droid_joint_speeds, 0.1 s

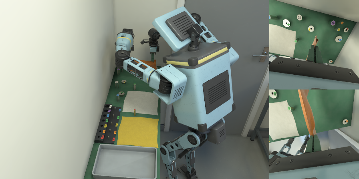R joints 137 14 -110 94 -63 76 -154, 462 -22 216, -1 1 -100, 72 -69 -1, 2. L joints 117 18 -87 67 -86 97 -85, 592 115 217, 0 0 -100, 72 -70 0, 2. Torso joints 456. Base. Camera -720 1088 1148, 63 -49 -60, -62 -78 0

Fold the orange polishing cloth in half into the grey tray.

[0.01, -0.01, 0.00, 0.01, 0.00, 0.00, 0.01, 0.97, 0.00, 0.02, 0.00, 0.03, 0.00, 0.00, 0.01, 0.99, 0.000, -0.006, 0.008, 0.00]
